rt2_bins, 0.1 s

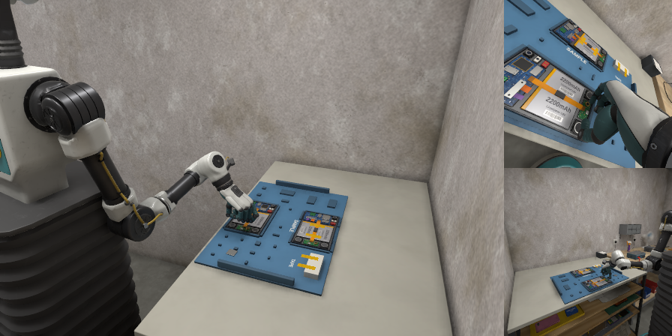R 416 -350 36, -1 6 -100, 12 -99 -6, 20, tips 16 22 107, 17 71 108, 6 44 74, -10 40 66, -21 39 60. Base. Camera -434 -900 682, 79 47 -40, 51 -86 0

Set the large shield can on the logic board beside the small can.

0 109 122 128 125 128 128 201 128 128 128 128 128 128 128 128 128 128 128 128 128 128 128 128 128 128
